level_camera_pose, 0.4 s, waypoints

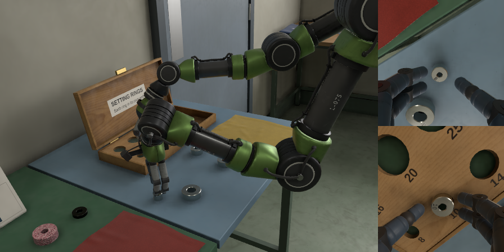R -148 572 1105, 0 100 0, 96 0 28, 44, tips 0 -31 145, 12 30 147, -12 31 147. L -120 578 859, 0 100 0, -37 0 93, 36, tips 0 27 146, 12 -26 147, -12 -26 147. Base. Camera 625, -2 43 90, 100 6 0
R463643526500600500596500528044t500500500i500500500m500500500 L470645465500600500463500593036t500500500i500500500m500500500 B500500500

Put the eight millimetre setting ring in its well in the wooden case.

R473636528500600500595500532044t500501500 L470645465500600500463500593037i500500499m500500499
